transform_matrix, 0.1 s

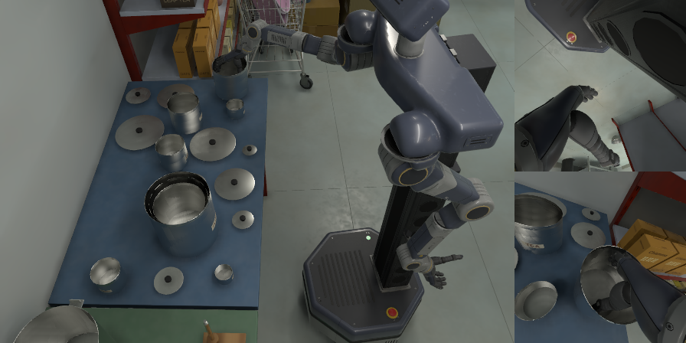R 454 -633 921, 4 22 -97, 84 -53 -8, 96, tips 7 14 125, 18 130 106, 2 127 108, -12 131 103, -29 122 86. L -210 193 646, -98 -1 -19, -19 0 98, 96, tips 15 21 118, 21 -115 119, 4 -115 120, -13 -116 117, -28 -113 96. Base. Camera 437 828 2051, -2 -64 -77, -99 11 -7
right matrix: 0.539 0.841 0.045 0.454 0.816 -0.534 0.219 -0.633 0.208 -0.081 -0.975 0.921; gripper: 0.096; thumb: 0.007 0.014 0.125; index: 0.018 0.130 0.106; middle: 0.002 0.127 0.108; ring: -0.012 0.131 0.103; little: -0.029 0.122 0.086
left matrix: 0.006 -0.190 -0.982 -0.210 -1.000 -0.003 -0.006 0.193 -0.002 0.982 -0.190 0.646; gripper: 0.096; thumb: 0.015 0.021 0.118; index: 0.021 -0.115 0.119; middle: 0.004 -0.115 0.120; ring: -0.013 -0.116 0.117; little: -0.028 -0.113 0.096
base: 0.000 0.000 0.000

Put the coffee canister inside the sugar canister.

right matrix: 0.543 0.839 0.026 0.454 0.814 -0.534 0.228 -0.633 0.205 -0.103 -0.973 0.930; thumb: 0.026 -0.054 0.081; index: 0.025 0.141 0.097; middle: 0.005 0.151 0.091; ring: -0.013 0.144 0.092; little: -0.033 0.131 0.073
left matrix: 0.006 -0.190 -0.982 -0.210 -1.000 -0.002 -0.006 0.193 0.000 0.982 -0.190 0.646; middle: 0.004 -0.116 0.121; ring: -0.013 -0.115 0.116
